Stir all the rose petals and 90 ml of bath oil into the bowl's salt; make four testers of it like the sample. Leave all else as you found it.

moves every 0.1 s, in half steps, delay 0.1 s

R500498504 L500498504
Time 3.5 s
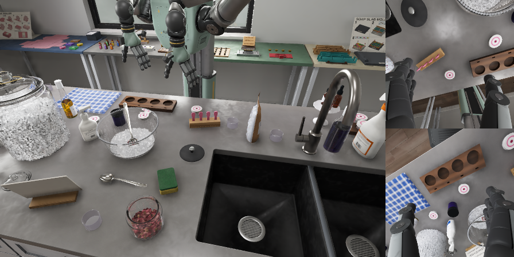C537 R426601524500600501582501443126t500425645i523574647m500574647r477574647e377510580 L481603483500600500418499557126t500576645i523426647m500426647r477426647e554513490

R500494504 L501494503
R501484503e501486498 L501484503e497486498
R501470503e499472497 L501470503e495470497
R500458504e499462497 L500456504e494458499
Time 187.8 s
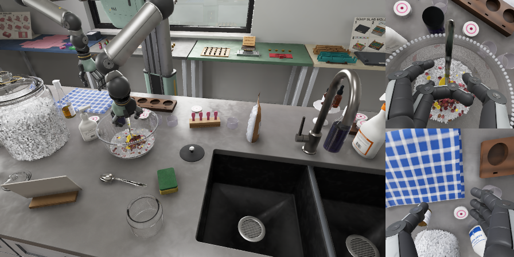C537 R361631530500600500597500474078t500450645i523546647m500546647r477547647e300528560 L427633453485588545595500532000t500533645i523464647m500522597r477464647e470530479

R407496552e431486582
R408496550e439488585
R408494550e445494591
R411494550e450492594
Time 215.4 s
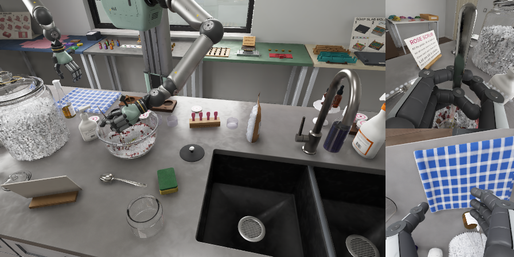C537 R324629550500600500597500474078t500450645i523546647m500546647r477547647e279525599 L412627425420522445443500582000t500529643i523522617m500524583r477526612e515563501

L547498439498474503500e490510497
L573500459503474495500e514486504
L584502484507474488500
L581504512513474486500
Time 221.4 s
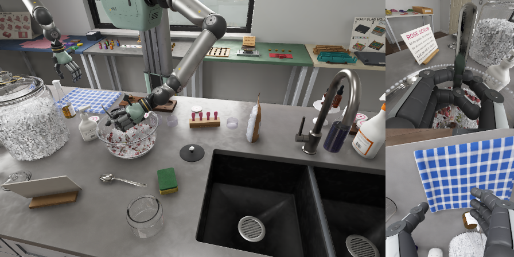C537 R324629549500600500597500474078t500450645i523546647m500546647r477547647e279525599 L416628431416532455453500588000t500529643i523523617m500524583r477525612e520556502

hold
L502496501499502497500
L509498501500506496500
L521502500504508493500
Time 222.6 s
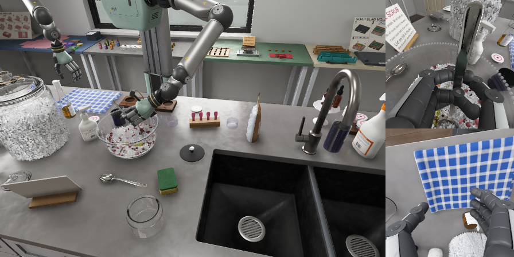C537 R324629549500600500597500474078t500450645i523546647m500546647r477547647e279525599 L423631449413547484482500598000t500529643i523524616m500524583r477524613e527549505

L446486557500520521500e480516486
L445484535499520525500e468526479
L445484512500518528500e457536475
L446488494500516528500
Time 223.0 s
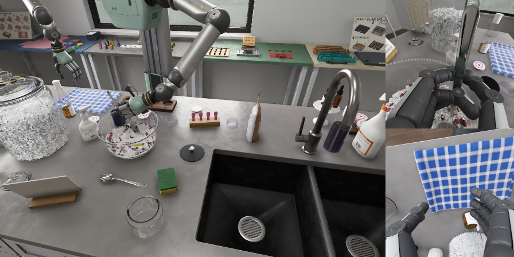C537 R324629549500600500597500474078t500450645i523546647m500546647r477547647e279525599 L411628457405531497497500600000t500529643i523523618m500524583r477525611e521553502

L451490469501516526500t500497497r500504492
L454492448501516522500m500496513r500505492
L462494429501514514500i500506489r500504491
L477496417500514507500t500496497r500504491
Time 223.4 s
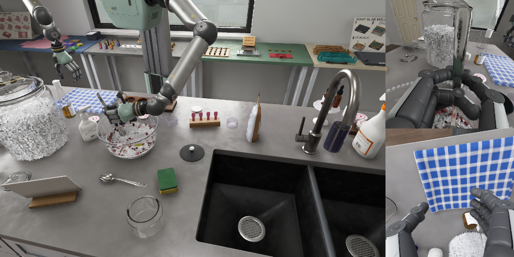C537 R324629549500600500597500474078t500450645i523546647m500546647r477547647e279525599 L402626446402517510510499600000t500526640i523521619m500523582r477527609e506563495

L497500417499512497500t500497498i500507488m500496513r500504492
L514502425497510489500r500503493
L535502451494508483500
L551504488494506478500
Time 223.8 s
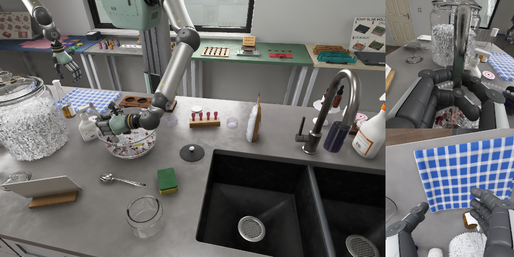C537 R323629549500600500597500474078t500450645i523546647m500546647r477547647e279525599 L404627431405524518518499598000t500523638i523522617m500523582r477527610e492564489

L555504532495504481500
L548502568496504486500
L546502585497502489500
L542500587497500489500
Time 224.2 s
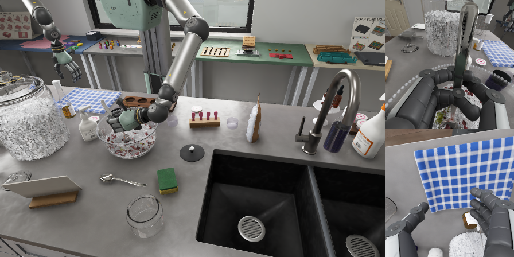C537 R324629549500600500597500474078t500450645i523546647m500546647r477547647e278525599 L414629440408534519520500598000t500523638i523523616m500523582r477526611e502556490

L536494586498500492500
L525486584499498495500
L496482570502496504500
L467478553504494516500
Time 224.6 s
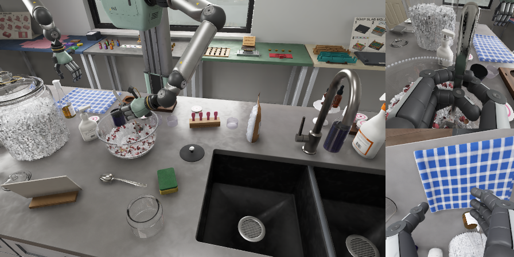C537 R324629549500600500597500474078t500450645i523546647m500546647r477547647e279525599 L419627459409537516518500598000t500523638i523524616m500523582r477526611e520547499

L446482522504492521500
L437486493505490524500
L436490467505488524500
L443494451502488520500
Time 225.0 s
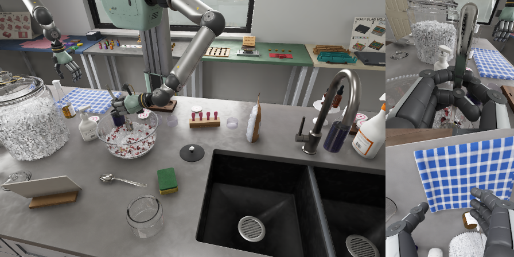C537 R324629549500600500597500474078t500450645i523546647m500546647r477547647e279525599 L406624458403521511511500599000t500523638i523523616m500523581r477526610e516556498

L454494436500486516500
L467494425500486512500
L481496417500484507500
L496498412499484502500e468536500
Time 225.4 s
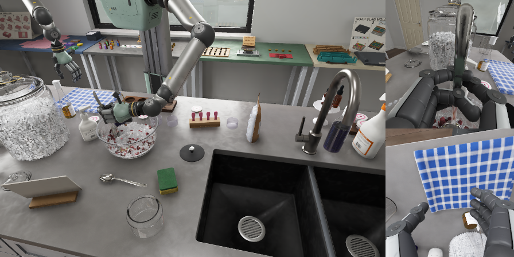C537 R324629549500600500597500474078t500450645i523546647m500546647r477547647e279525599 L399623441401513501501500600000t500523638i523523616m500523581r477527609e506564496

L514500416500484496500e480528502
L530500420501482491500e486510496
L547502432500480488500e499490495
L558502444500480484500
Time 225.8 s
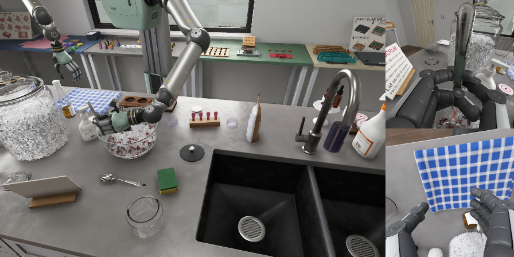C537 R323629549500600500597500474078t500450645i523546647m500546647r477547647e279525599 L405623423402519488488499599000t500523638i523523616m500523581r477527610e504567496

L567506460500478479500
L569506480501478478500
L561512515505478480500
L544514544505476484500
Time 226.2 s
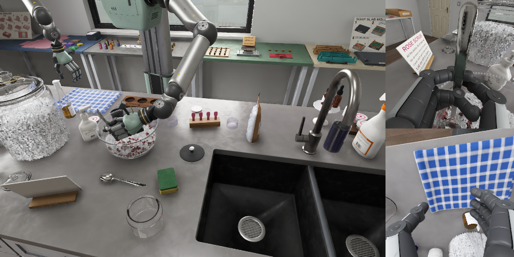C537 R324629549500600500597500474078t500450645i523546647m500546647r477547647e279525599 L419626418409533473472500596000t500523638i523524616m500523582r477526610e514560499

L513516565502476492500
L483510576499476497500
L466504578500476500500
L460498576500474500500e512504512
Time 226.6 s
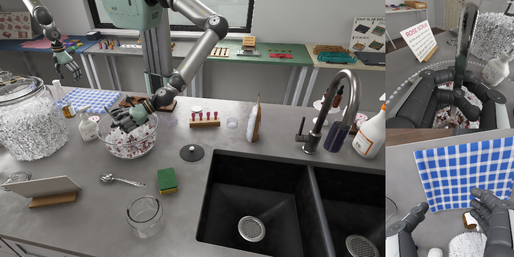C537 R324629550500600500597500474078t500450645i523546647m500546647r477547647e279525599 L418629433417536458455500589000t500523638i523524615m500523582r477526610e523558506

L456496572500472500500e500512504
L453496561499472502500e488526500
L453496526494474506500
L454492487491474511500
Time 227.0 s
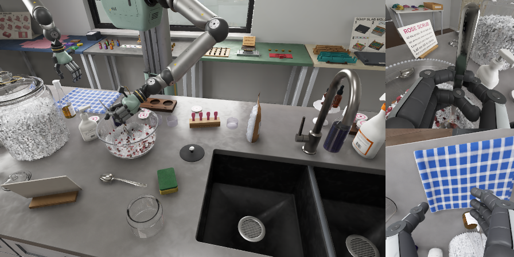C537 R324629550500600500597500474078t500450645i523546647m500546647r477547647e279525599 L409629444426535443439500579000t500523638i523524615m500523581r477526610e523561506

L467490453489474515500
L487492432486476515500
L509494422485476514500
L529494422487478511500
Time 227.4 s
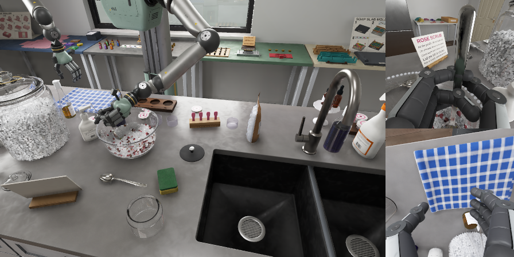C537 R323629549500600500597500474078t500450645i523546647m500546647r477547647e279525599 L405627430436521426424500565000t500523638i523523617m500523581r477527608e512573504

L549494429492480507500e483512497
L562498437495480504500e495500497
L575498451497482501500e511492502
L581500469501484498500e524484507
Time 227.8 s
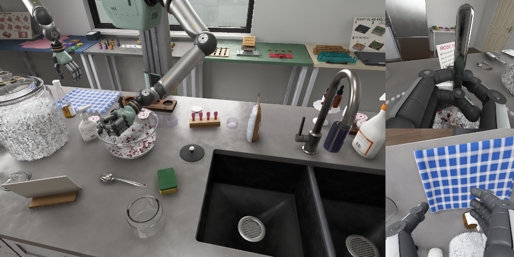C537 R323629550500600500597500474078t500450645i523546647m500546647r477547647e279525599 L418626416447516417416500554000t500523638i523523617m500523581r477527609e513573504

L587502486507484495500
L583502505512484491500
L573504526516486488500
L556506542520488489500
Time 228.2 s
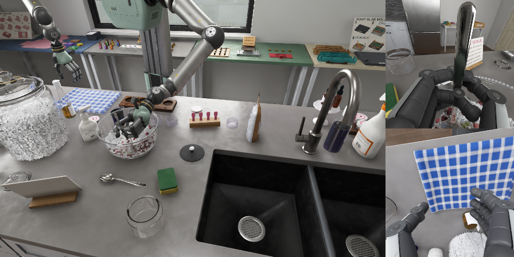C537 R324629549500600500597500474078t500450645i523546647m500546647r477547647e279525599 L436627416458526413410500544000t500523638i523523616m500523581r477526610e522566508

L523506555519492491500
L490506561517492491500
L451502548507494495500t500502502m500496512e481516489
L426496531500496500500e458536480
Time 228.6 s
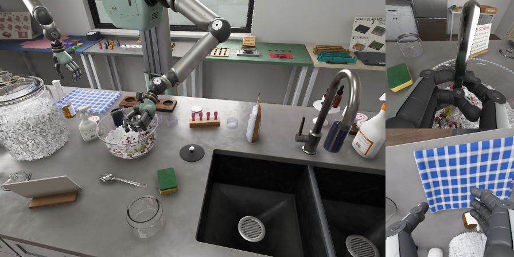C537 R324629550500600500597500474078t500450645i523546647m500546647r477547647e279525599 L435629427465538414408500538000t500524639i523524614m500523581r477526611e524563509

L432494518496498502500
L452494511t500501502
L478496506t500501501
L495496504
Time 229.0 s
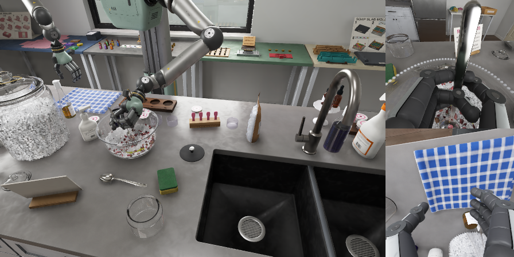C537 R323629549500600500597500474078t500450645i523546647m500546647r477547647e279525599 L424629429465536413407500537000t500526641i523524615m500522581r477526610e518569507

hold
L501498503
hold
hold
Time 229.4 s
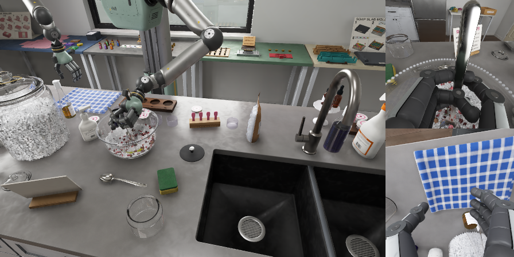C537 R324629549500600500597500474078t500450645i523546647m500546647r477547647e279525599 L424629429465536413407500537000t500526641i523524615m500522581r477526610e518569507

L499498502
L499498502
hold
hold
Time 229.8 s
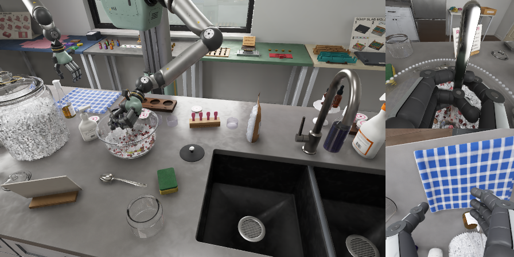C537 R324629549500600500597500474078t500450645i523546647m500546647r477547647e279525599 L424629429465536413407500537000t500526641i523524615m500522580r477526610e518570507

hold
hold
hold
hold
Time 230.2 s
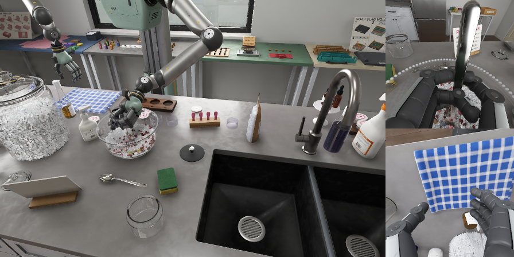C537 R323629549500600500597500474078t500450645i523546647m500546647r477547647e279525599 L424629429465536413407500537000t500526641i523524615m500522580r477526610e518570507

hold
hold
hold
hold
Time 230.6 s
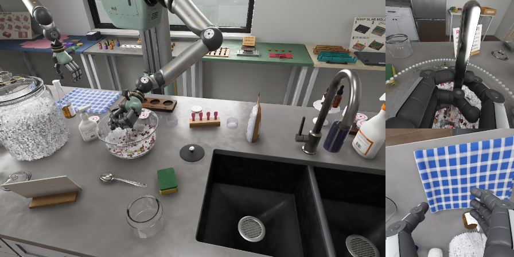C537 R324629549500600500597500474078t500450645i523546647m500546647r477547647e279525599 L424629429465536413407500537000t500526641i523524615m500522581r477526610e518570507

L484496504497500501500
L462494506496500502500
L437490509494502503500
L422482507490504506500e443538483
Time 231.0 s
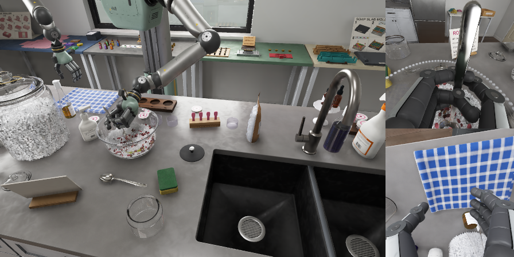C537 R324629549500600500597500474078t500450645i523546647m500546647r477547647e279525599 L416628429464533413408500538000t500526641i523524615m500522580r477526610e512574505

L434478487483504509500e445530484
L460476461478506510500
L505482445478508510500
L542490436482508510500
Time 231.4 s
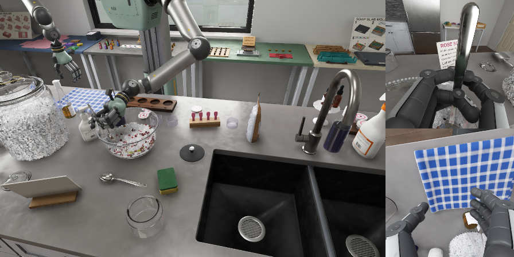C537 R323629549500600500597500474078t500450645i523546647m500546647r477547647e279525599 L408623422458518411409500542000t500526641i523524616m500522580r477527609e505578503

L572496440490510506500
L584500452497512501500e546458501
L588502473506514497500e556444503
L584502491514514492500
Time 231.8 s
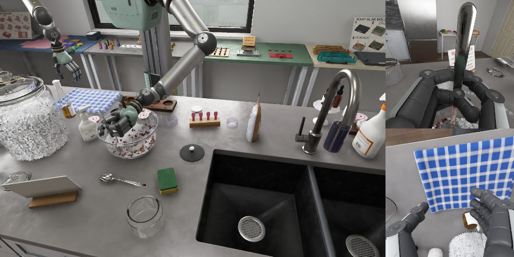C537 R324629549500600500597500474078t500450645i523546647m500546647r477547647e279525599 L424623412450516415414500550000t500526641i523524615m500522580r477527609e515570504

L570504511519516488500
L556506528521518484500
L537510545522518483500
L521510556522520483500
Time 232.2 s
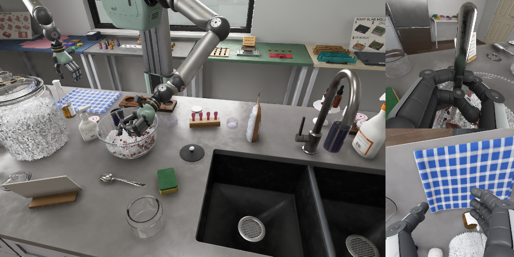C537 R324629549500600500597500474078t500450645i523546647m500546647r477547647e279525599 L437626417443534425420500561000t500526641i523524615m500522580r477527609e527557508

L502510568522520483500
L487510578519520483500
L469508584513520486500
L454504582507520492500
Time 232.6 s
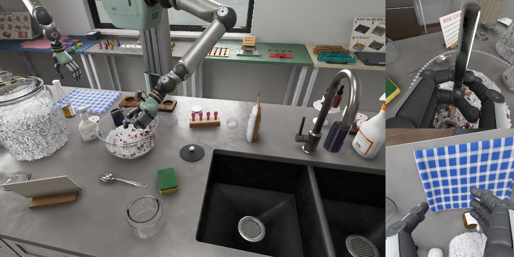C537 R324629549500600500597500474078t500450645i523546647m500546647r477547647e279525599 L434629433438550439430500572000t500526641i523524615m500522580r477526610e531550511

L437502568502520501500
L427498545495520509500
L436498507491520516500e469530477
L450500471488520521500
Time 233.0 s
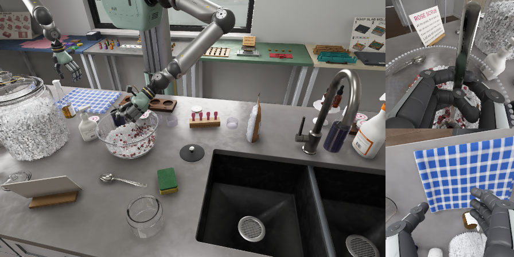C537 R324629550500600500597500474078t500450645i523546647m500546647r477547647e279525599 L420630442427545448442500581000t500526641i523524615m500522580r477526610e528555509

L460494453487522522500
L466490450488524521500
L468486444488524521500
L472490442491524520500
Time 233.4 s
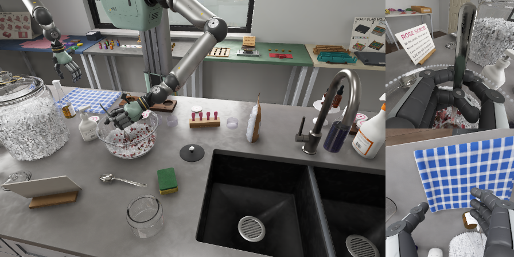C537 R324629549500600500597500474078t500450645i523546647m500546647r477547647e279525599 L412628431413528459458500591000t500526641i523524615m500522580r477527609e519562503

L491494437496526511500
L514498436498528499500
L534502462503526488500
L545508494505522480500
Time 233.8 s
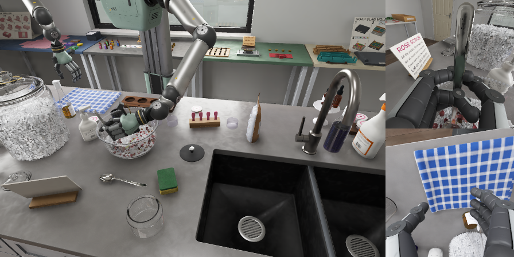C537 R323629549500600500597500474078t500450645i523546647m500546647r477547647e279525599 L413628419406527478477500597000t500526641i523523615m500522580r477527609e509564497

L550508522503520474500
L548510544502522473500e515446490
L541510565502522476500
L531508581502520480500
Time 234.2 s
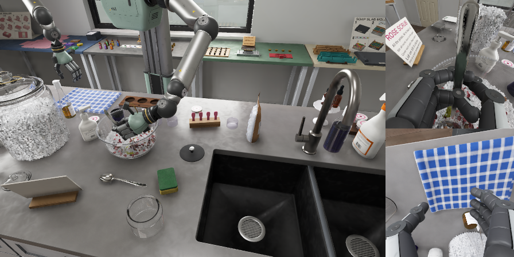C537 R324629550500600500597500474078t500450645i523546647m500546647r477547647e278525599 L422630426410543491490500600000t500526641i523524615m500522580r477526610e511556496

L519504594501520487500
L505498598500518496500
L487492597501518505500
L473488591501516514500
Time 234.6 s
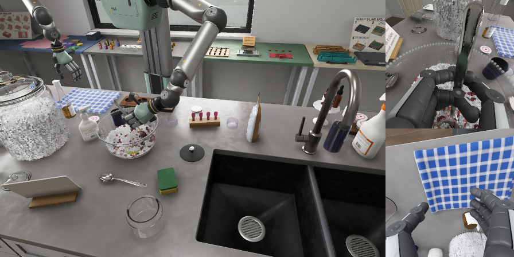C537 R324629549500600500597500474078t500450645i523546647m500546647r477547647e279525599 L424631448412548505505500600000t500526641i523524615m500522580r477526610e521549501

L457484574503514523500
L446484552505514526500
L438484524506512529500e459536479
L439486490505510526500
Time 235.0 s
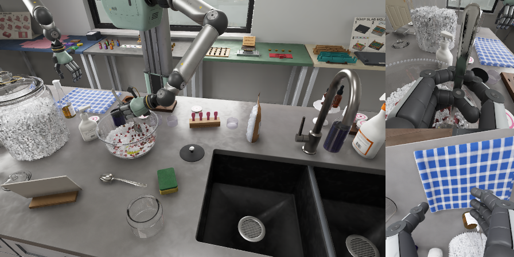C537 R324629549500600500597500474078t500450645i523546647m500546647r477547647e279525599 L414628459406531515516500599000t500526641i523524616m500522580r477527608e518554500

L461492452504508514500
L488500426500504500500t500498498m500497512r500504492
L511502414496502491500
L523504416495502485500t500498498
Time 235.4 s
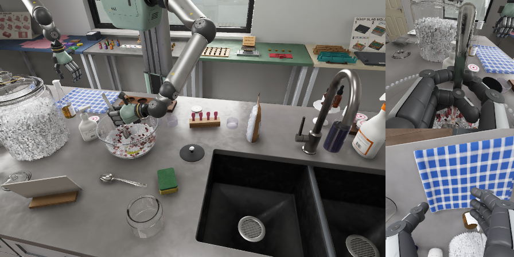C537 R323629549500600500597500474078t500450645i523546647m500546647r477547647e279525599 L410628445406529520521500598000t500525640i523524615m500522580r477527608e506558493

L528502417495498481500r500504491
L531498423495496481500
L544496449494496478500
L557498485495494476500
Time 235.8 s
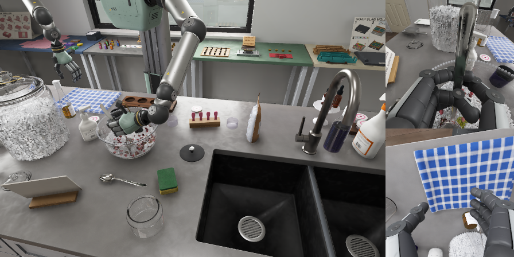C537 R323629549500600500597500474078t500450645i523546647m500546647r477547647e278525599 L417629429411542517519500598000t500524639i523524615m500522580r477527608e499554488

L559500530496492479500
L550502569497492485500e577454531
L531500590500490493500
L510496594500490500500
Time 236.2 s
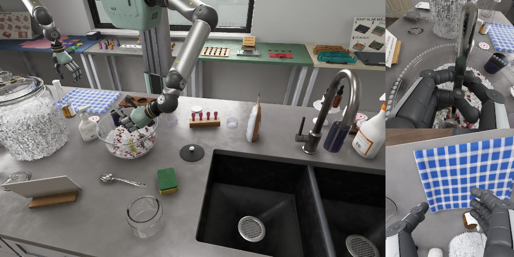C537 R324629550500600500597500474078t500450645i523546647m500546647r477547647e278525599 L427629440415552510512500599000t500524639i523524615m500522580r477527609e515545495

L486492587500488507500
L467490576502486513500
L452486562502484517500
L442484545501482522500
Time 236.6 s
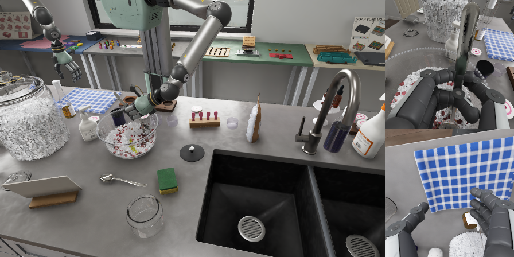C537 R324629549500600500597500474078t500450645i523546647m500546647r477547647e279525599 L421628456410544501501501600000t500524639i523524614m500522580r477527608e525546503

L434484522500482523500e485528494
L431484499499480525500e471532483
L435488476498478524500
L440492456498476524500
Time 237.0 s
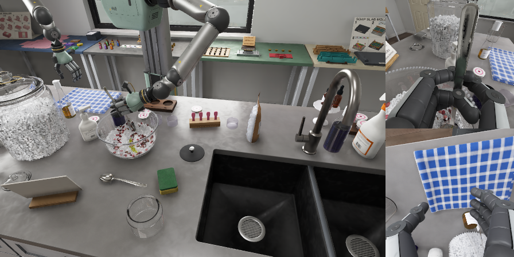C537 R324629549500600500597500474078t500450645i523546647m500546647r477547647e279525599 L407625456405528487487500599000t500524639i523524615m500522580r477527607e521552501

L451492437497476521500
L470494425495476516500
L502504422499476506500r500504492
L532516429500478496500e486504492
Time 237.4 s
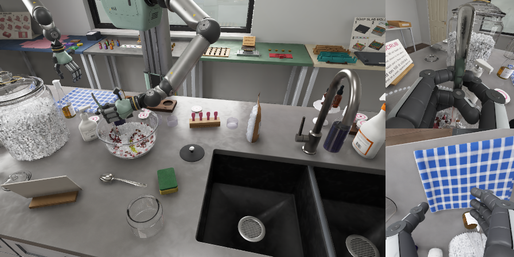C537 R323629549500600500597500474078t500450645i523546647m500546647r477547647e279525599 L400624442405518473472500596000t500524639i523524616m500522579r477528607e514560498

L557518450504478486500
L567514469507478481500i500505491
L556510487507482483500
L536502493504488489500
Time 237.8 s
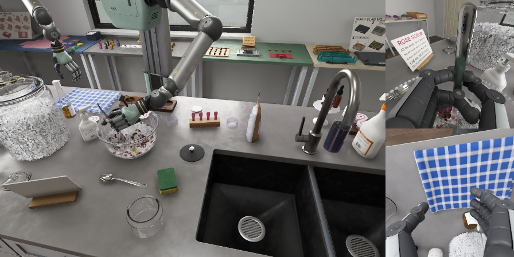C537 R324629549500600500597500474078t500450645i523546647m500546647r477547647e278525599 L413628431414529458456500590000t500524639i523524615m500521579r477527608e518556500

L518500497501494494500
hold
hold
hold
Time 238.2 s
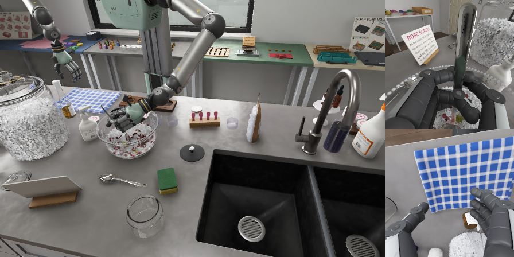C537 R323629549500600500597500474078t500450645i523546647m500546647r477547647e279525599 L416628430416532455453500588000t500524639i523524614m500522579r477528608e519555500

hold
hold
L501496505
hold
